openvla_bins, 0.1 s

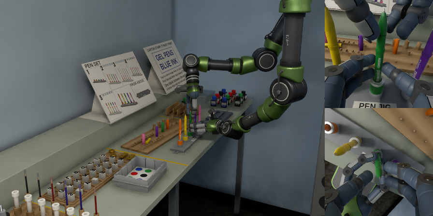R 139 25 1777, -2 94 35, -17 -35 92, 17, tips 0 -17 145, 12 16 147, -12 16 146. L 140 86 1795, -88 4 48, 45 -27 85, 7, tips 0 12 146, 12 -12 147, -12 -12 146. Base. Camera 1545, 0 -95 -30

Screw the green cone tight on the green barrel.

128 128 129 138 87 124 33 128 128 128 128 128 128 128 128 128 128 128 128 128 128 128 0 128 128 128 128 128 128 128 128 128 128 128 128
